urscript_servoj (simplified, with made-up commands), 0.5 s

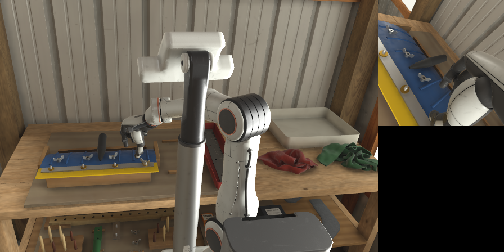R joints -24 -4 120 7 23 -22, 561 266 143, 12 7 -99, 86 50 14, 35, tips 18 30 175, 22 111 176, 9 62 105, -14 57 94, -31 55 85. Torso joints 433. Base. Camera -583 269 861, 87 -18 -47, -17 -98 6
servoj([-0.4183, -0.0625, 2.0892, 0.1247, 0.3974, -0.3877])
rq_move(190)
set_thumb([0.018, 0.030, 0.175])
set_index([0.022, 0.111, 0.176])
set_middle([0.009, 0.062, 0.105])
set_ring([-0.014, 0.057, 0.094])
set_little([-0.031, 0.055, 0.085])
set_torso([0.433])
set_base([0.000, 0.000, 0.0000])

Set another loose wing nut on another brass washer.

servoj([-0.4797, 0.2322, 1.7730, -0.0302, 0.5668, -0.2593])
rq_move(215)
set_thumb([0.024, 0.038, 0.154])
set_index([0.024, 0.097, 0.156])
set_little([-0.030, 0.055, 0.084])
set_base([0.000, 0.000, 0.0003])
